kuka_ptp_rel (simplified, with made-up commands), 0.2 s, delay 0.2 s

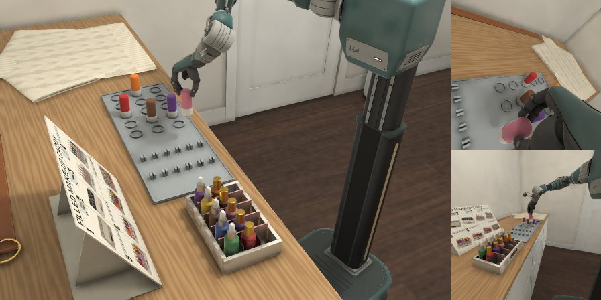R joints 91 83 -109 127 45 -90 115, 411 -389 184, 0 0 -100, 42 -91 0, 26, tips 15 26 124, 24 67 125, 6 67 125, -10 43 56, -22 42 51. Torso joints 819. Base. Camera 1141 661 913, -52 -61 -60, -77 64 2

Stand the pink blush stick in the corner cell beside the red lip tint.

PTP_REL {A1 -1.61, A2 -8.67, A3 2.07, A4 -0.81, A5 2.79, A6 -4.49, A7 6.33}
GRIP(10.5)
